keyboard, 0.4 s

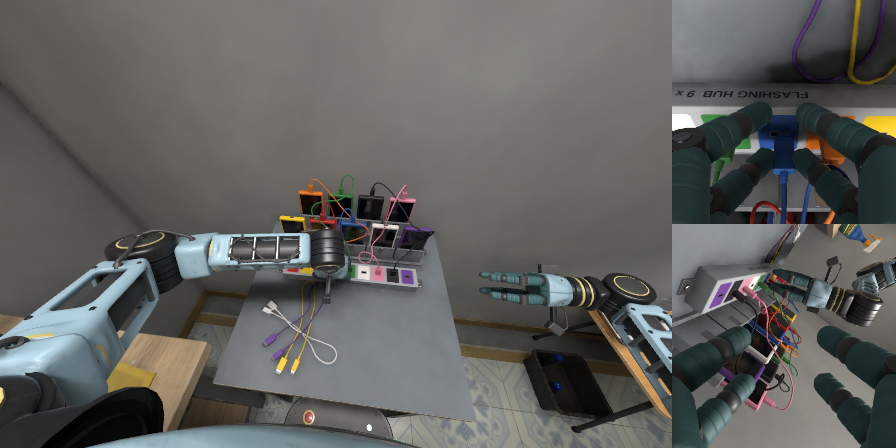R 351 471 236, -96 21 21, -29 -78 -55, 41, tips 19 -29 131, 19 29 131, -19 29 131, -19 -29 131. L -9 562 322, 4 94 33, -99 0 11, 14, tips 19 15 131, 19 -15 131, -19 -13 133, -19 14 133. Base. Camera 621, 0 75 67, 100 0 0

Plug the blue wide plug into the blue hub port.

R> x1 L> d2 w1 x1
